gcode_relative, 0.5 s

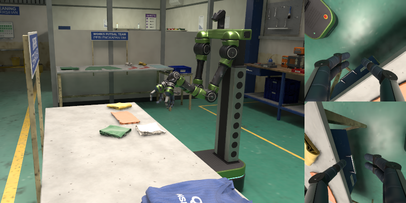R 588 -100 849, 41 -1 -91, -91 8 -41, 44, tips 0 -31 146, 12 30 147, -12 30 146. L 580 215 877, 0 0 -100, 77 64 0, 26, tips 0 22 145, 12 -21 147, -12 -21 146. Base. Camera 1425 2235 1441, -32 -92 -23, -95 33 1

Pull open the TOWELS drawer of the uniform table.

T1 G91 G1 X16.9 Y58.7 Z-44.2 A-1.8 B-15.2 C2.1 S43.7
T2 G91 G1 X0.0 Y0.0 Z0.0 A0.0 B0.0 C0.0 S26.7
